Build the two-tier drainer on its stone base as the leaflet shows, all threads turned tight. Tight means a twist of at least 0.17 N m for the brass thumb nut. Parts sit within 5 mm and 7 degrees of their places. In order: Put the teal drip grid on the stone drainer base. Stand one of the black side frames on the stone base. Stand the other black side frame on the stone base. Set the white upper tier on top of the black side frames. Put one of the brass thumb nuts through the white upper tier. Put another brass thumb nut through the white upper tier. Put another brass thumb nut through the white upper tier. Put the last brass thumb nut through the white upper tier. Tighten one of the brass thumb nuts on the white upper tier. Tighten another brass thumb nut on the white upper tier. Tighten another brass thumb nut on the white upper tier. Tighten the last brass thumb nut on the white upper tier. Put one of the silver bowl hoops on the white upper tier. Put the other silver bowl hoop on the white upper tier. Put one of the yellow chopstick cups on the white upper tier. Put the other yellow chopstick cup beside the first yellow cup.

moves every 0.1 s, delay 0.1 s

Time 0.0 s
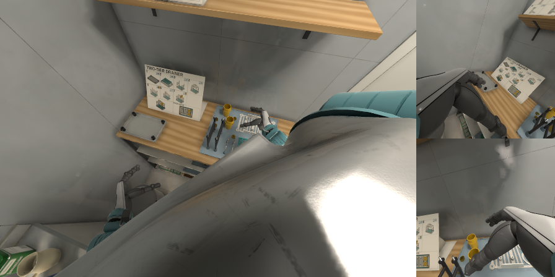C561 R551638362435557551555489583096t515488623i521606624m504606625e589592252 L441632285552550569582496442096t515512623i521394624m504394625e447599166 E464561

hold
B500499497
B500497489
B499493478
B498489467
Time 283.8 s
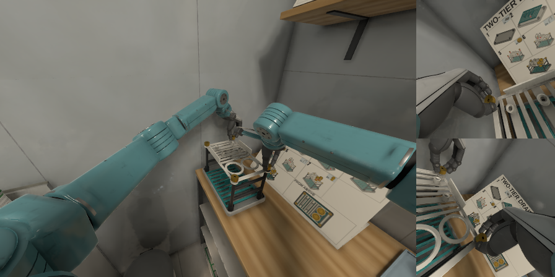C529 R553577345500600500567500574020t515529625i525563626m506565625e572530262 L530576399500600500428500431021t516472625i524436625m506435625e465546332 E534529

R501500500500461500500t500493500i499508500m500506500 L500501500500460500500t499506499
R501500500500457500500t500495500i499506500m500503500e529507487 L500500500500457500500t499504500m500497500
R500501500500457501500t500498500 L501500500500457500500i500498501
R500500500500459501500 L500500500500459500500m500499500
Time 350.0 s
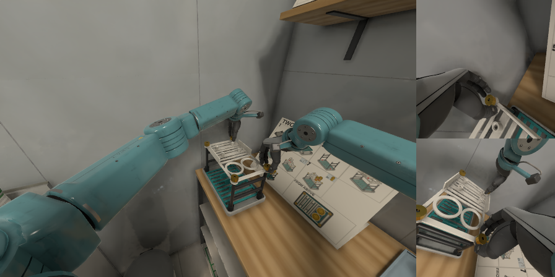C529 R553577345499600500490500599032t515523624i524571626m506571626e587537256 L530577399500600500504500400032t515477625i524430626m506430625e474541329 E534529

hold
hold
R499500500500500499500 L499500500500500500500
hold
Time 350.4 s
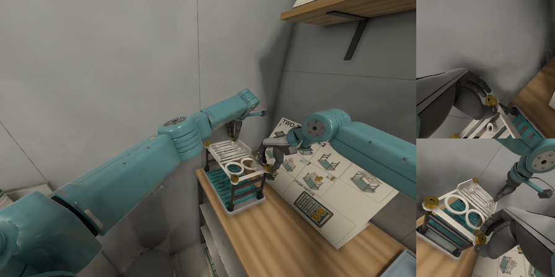C529 R553577346499600501466499594032t515523624i524571626m506571626e588540256 L530577399500600500528500404032t515477625i524430626m506430625e484538325 E534529

hold
hold
R500501500t500504500i500496500m501496500 L500501500t500494500i500504500m500504500
R500502500t500505500i500494500m501494500 L501502500t500492500i500506500m500505500
Rt500505500 L500502500m500505500
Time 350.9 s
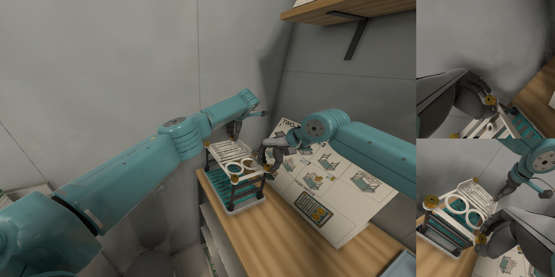C529 R553577346499600501466499594029t515525624i524569626m506569626e587540256 L530577399500600500528500404028t515475625i524432626m506432625e484538325 E534529

Rt500505500i500494500m500494499 Lt500494500i500506500m500505500
R500500500500501500500t500499500i500494500m500494499 L500500500500501500500t500499500i500506500m500505500
Rt500499500i500494500m500494500 Li500501500m500503500
Ri500494500m500499500 Lt500491497i499503498m500503498
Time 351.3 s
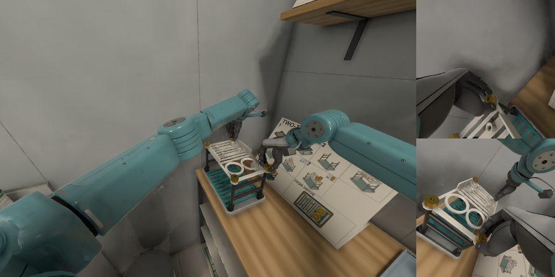C529 R553578346499600501467499594020t515527625i524562626m507563626e588540256 L530578399500600500528500404019t515471625i524437626m506437626e483539325 E534529

R500500499499502500500t501508498i499497498m499497498 L500500500500502500500t501484495i499506498m500505497
R500501499499510500500t502516496i499495498m499495497 L500500500500510500500t502479493i498509497m500508496
R500501499500520500500t502521494i498492497m499491496e502490499 L499500500500520500500
R500500500500532500500t502515496i499493498m500493497 L500500500500532500500
